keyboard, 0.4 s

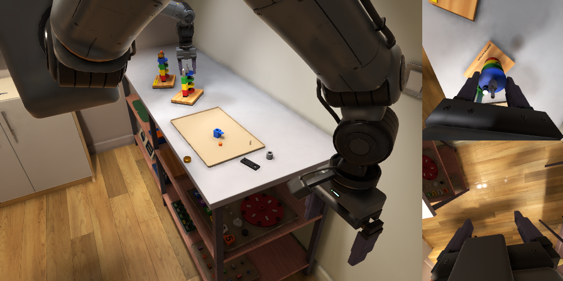R 201 427 328, 0 100 0, 43 0 -90, 94. L -136 547 1423, 0 100 0, 99 0 17, 57. Base. Camera 686, -2 57 82, 100 3 0

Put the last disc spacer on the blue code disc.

L> r5 z11
